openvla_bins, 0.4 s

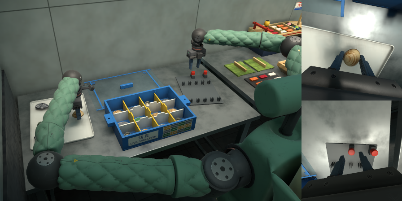R 278 -218 1665, -4 79 61, 91 -22 34, 44. L -367 67 1319, -4 79 61, 33 59 -74, 47. Base. Camera 929, 4 -79 -61

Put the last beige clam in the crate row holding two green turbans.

128 128 128 128 128 128 101 162 112 106 130 62 77 100 128 128 128
